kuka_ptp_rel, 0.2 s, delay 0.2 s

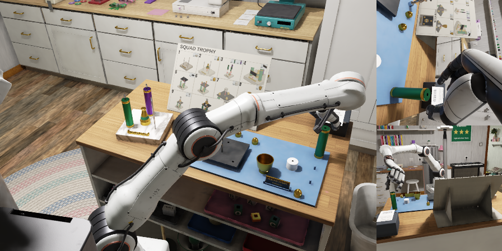R joints 60 38 55 23 82 -147, 573 -581 951, 38 -42 -82, 75 66 0, 36, tips 21 27 176, 22 107 178, 9 62 106, -14 58 94, -30 56 84. Torso joints 308. Base. Camera -438 -347 1650, 78 19 -59, 20 -98 -5

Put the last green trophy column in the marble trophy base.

PTP_REL {A1 0.01, A2 0.04, A3 -0.05, A4 0.00, A5 0.02, A6 0.01}
